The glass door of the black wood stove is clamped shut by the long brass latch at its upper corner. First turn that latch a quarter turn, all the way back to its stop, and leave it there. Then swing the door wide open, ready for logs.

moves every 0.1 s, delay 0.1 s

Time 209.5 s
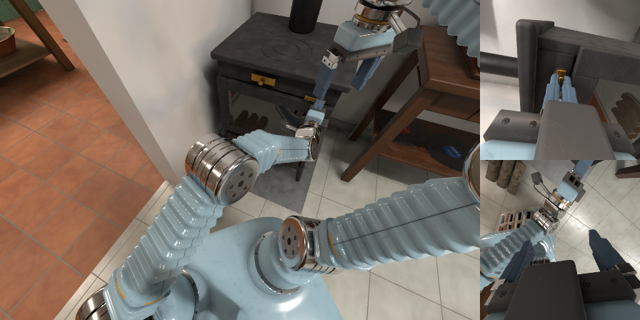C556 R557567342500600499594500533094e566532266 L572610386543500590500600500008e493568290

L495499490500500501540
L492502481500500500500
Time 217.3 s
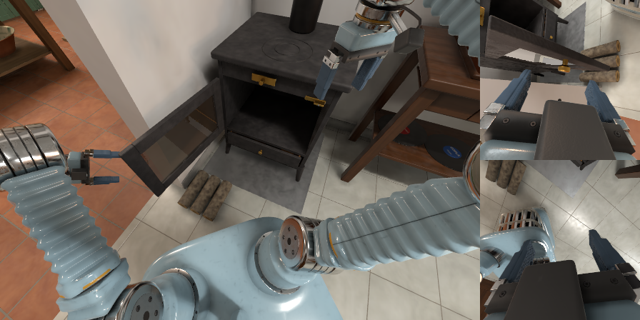C556 R557567342500600499594500533094e567532266 L391639336580550533468583454094e407565295

L478475492e485494483
L489486496e492498491
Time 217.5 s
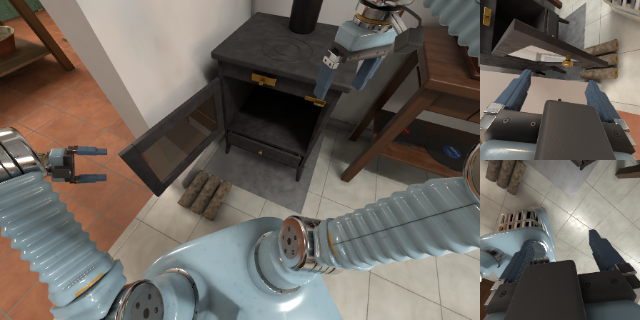C556 R557567342500600500595500533094e567532267 L386633334580550533468582454094e402562289

hold
hold
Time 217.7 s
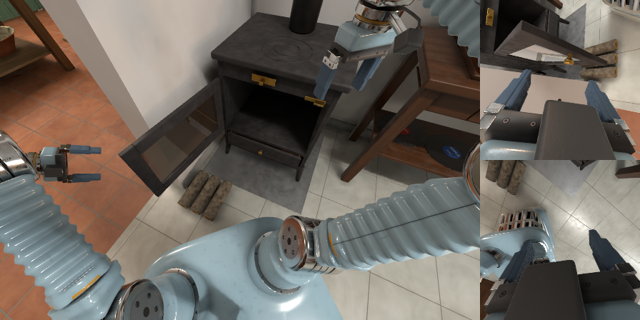C556 R557567342500600500594500533094e567532267 L384631333580550533468583454094e401562287

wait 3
L501499500
L501499501
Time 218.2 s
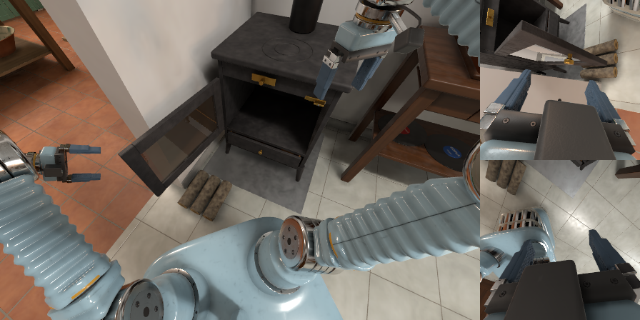C556 R557567342500600500594500533094e567532267 L384631334580550533468583454094e400562286

hold
hold
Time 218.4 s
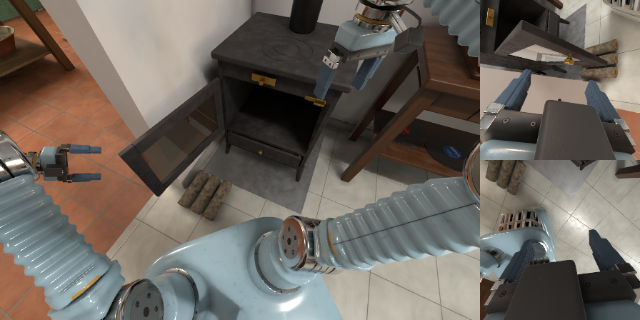C556 R557567342500600500594500533094e567532267 L384631334580550533468583454094e400562287

hold
hold
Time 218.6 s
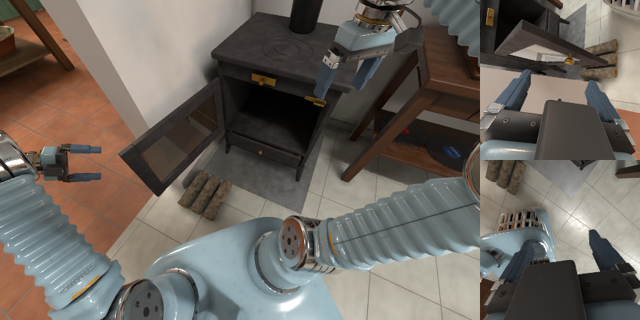C556 R557567342500600500595500533094e567532267 L384631334580550533468583454094e400562287

hold
hold
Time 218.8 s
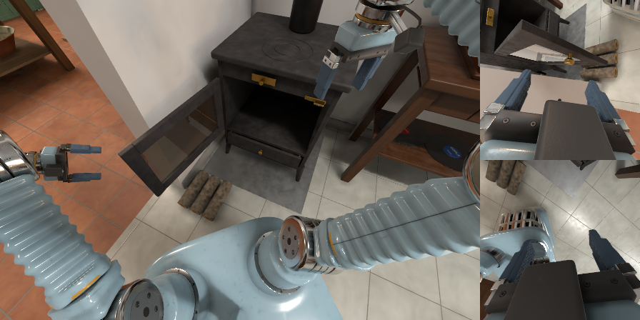C556 R557567342500600500595500533094e567532267 L384631334580550533468583454094e400562287

hold
hold
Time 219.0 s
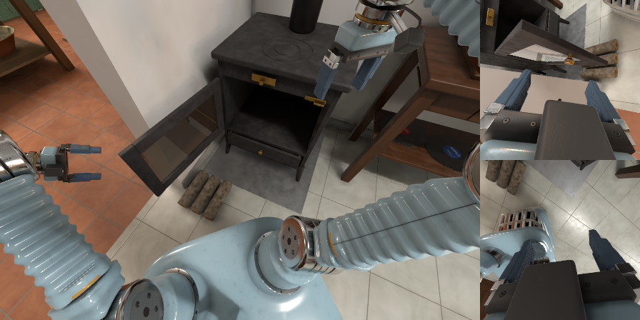C556 R557567342500600500595500533094e567532267 L384631334580550533468583454094e400562287

hold
hold
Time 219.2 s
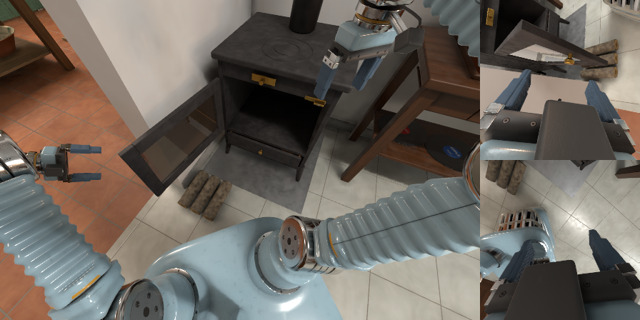C556 R557567342500600500595500533094e567532267 L384631334580550533468583454094e400562287

done
